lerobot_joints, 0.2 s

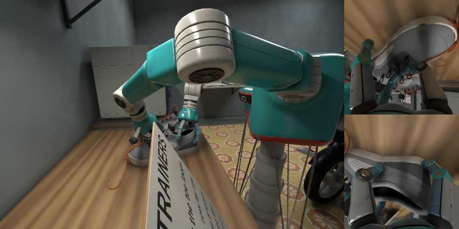R joints 96 4 -85 80 86 -55 -75, 369 195 55, 8 39 -92, -99 14 -3, 86, tips 0 -54 124, 60 0 123, 0 46 123, -58 0 124. L joints 92 71 -104 92 -44 61 65, 462 281 83, -14 -46 -88, 66 62 -43, 0, tips 0 4 111, 76 0 121, 0 -8 111, -77 0 121. Torso joints 457. Base. Camera 207 803 364, 31 -90 -30, -95 -32 -3
{"right_j1.pos": 96.4, "right_j2.pos": 4.1, "right_j3.pos": -85.3, "right_j4.pos": 79.7, "right_j5.pos": 85.8, "right_j6.pos": -54.9, "right_j7.pos": -75.4, "right_grip.pos": 68, "right_thumb_x.pos": 0.0, "right_thumb_y.pos": -53.7, "right_thumb_z.pos": 123.7, "right_index_x.pos": 59.6, "right_index_y.pos": 0.0, "right_index_z.pos": 123.2, "right_middle_x.pos": 0.0, "right_middle_y.pos": 45.5, "right_middle_z.pos": 123.1, "right_ring_x.pos": -57.6, "right_ring_y.pos": 0.0, "right_ring_z.pos": 123.7, "left_j1.pos": 91.9, "left_j2.pos": 71.4, "left_j3.pos": -104.1, "left_j4.pos": 92.0, "left_j5.pos": -43.8, "left_j6.pos": 61.4, "left_j7.pos": 65.5, "left_grip.pos": 0, "left_thumb_x.pos": 0.0, "left_thumb_y.pos": 4.2, "left_thumb_z.pos": 111.3, "left_index_x.pos": 76.0, "left_index_y.pos": 0.0, "left_index_z.pos": 121.5, "left_middle_x.pos": 0.0, "left_middle_y.pos": -8.4, "left_middle_z.pos": 111.3, "left_ring_x.pos": -76.5, "left_ring_y.pos": 0.0, "left_ring_z.pos": 121.2, "t1.pos": 456.6, "forward.pos": 0.0, "left.pos": 0.0, "turn_left.pos": 0.0}

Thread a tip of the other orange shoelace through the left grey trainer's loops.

{"right_j1.pos": 96.1, "right_j2.pos": 4.2, "right_j3.pos": -85.2, "right_j4.pos": 79.7, "right_j5.pos": 85.9, "right_j6.pos": -54.5, "right_j7.pos": -75.6, "right_grip.pos": 56, "right_thumb_x.pos": 1.0, "right_thumb_y.pos": -23.7, "right_thumb_z.pos": 119.2, "right_index_x.pos": 8.6, "right_index_y.pos": 4.0, "right_index_z.pos": 113.2, "right_middle_x.pos": 12.0, "right_middle_y.pos": 1.6, "right_middle_z.pos": 106.1, "right_ring_x.pos": -23.6, "right_ring_y.pos": 5.0, "right_ring_z.pos": 120.7, "left_j1.pos": 92.6, "left_j2.pos": 70.5, "left_j3.pos": -104.5, "left_j4.pos": 90.8, "left_j5.pos": -44.2, "left_j6.pos": 64.1, "left_j7.pos": 65.3, "left_grip.pos": 0, "left_thumb_x.pos": 0.0, "left_thumb_y.pos": -12.7, "left_thumb_z.pos": 94.2, "left_index_x.pos": 76.1, "left_index_y.pos": 0.0, "left_index_z.pos": 121.4, "left_middle_x.pos": 0.0, "left_middle_y.pos": 16.5, "left_middle_z.pos": 85.4, "left_ring_x.pos": -76.2, "left_ring_y.pos": 0.0, "left_ring_z.pos": 121.4, "t1.pos": 456.6, "forward.pos": 0.2, "left.pos": 0.0, "turn_left.pos": 0.0}
